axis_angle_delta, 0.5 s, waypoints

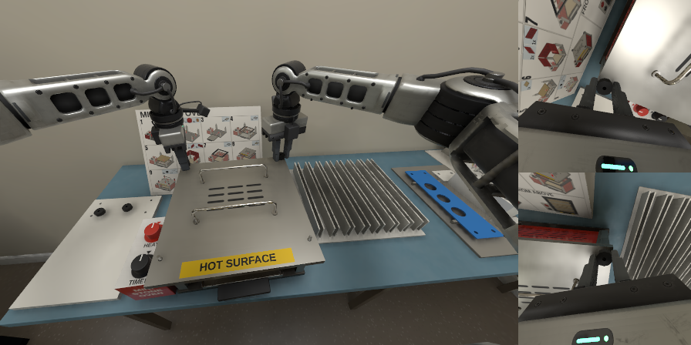R 530 -135 1038, 0 0 -100, 30 -95 0, 25. L 534 145 1038, 1 0 -100, -98 -21 -1, 27. Base. Head -8 42. Camera 123 -11 1346, 74 -10 -67, -14 -99 0

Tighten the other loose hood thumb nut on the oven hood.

right position: 0.1 -0.2 0.0; rotation: 0.00 0.00 -1.00 64.0; gripper: 0.0
left position: -0.1 0.0 0.0; rotation: 0.00 0.00 -1.00 64.0; gripper: 0.0
base: 0.0 0.0 0.0
head: 0.1 -0.2
